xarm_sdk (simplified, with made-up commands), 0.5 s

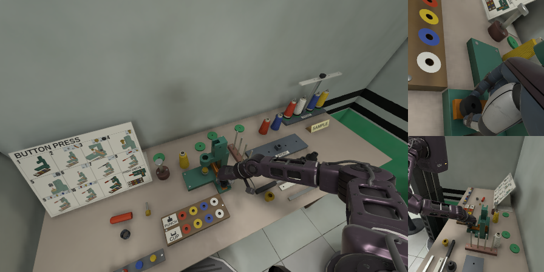R 427 -140 42, 1 0 -100, 38 92 0, 10, tips 8 23 104, 14 54 105, 5 37 53, -9 35 47, -18 35 43. Base. Camera 128 -14 701, 66 -9 -74, -14 -99 0
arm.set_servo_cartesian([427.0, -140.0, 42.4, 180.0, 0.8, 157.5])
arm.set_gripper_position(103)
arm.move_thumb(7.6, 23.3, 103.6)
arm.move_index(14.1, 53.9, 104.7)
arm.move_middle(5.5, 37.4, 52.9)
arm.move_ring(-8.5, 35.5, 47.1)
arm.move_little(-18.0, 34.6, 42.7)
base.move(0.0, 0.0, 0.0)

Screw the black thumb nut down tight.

arm.set_servo_cartesian([427.5, -139.6, 42.7, 180.3, 1.1, 150.2])
arm.set_gripper_position(0)
arm.move_thumb(22.7, 64.3, 79.1)
arm.move_index(21.0, 17.1, 81.1)
arm.move_middle(5.5, 36.9, 53.5)
arm.move_ring(-8.6, 36.0, 47.0)
arm.move_little(-17.7, 34.6, 42.7)
base.move(-0.1, -0.1, 0.0)
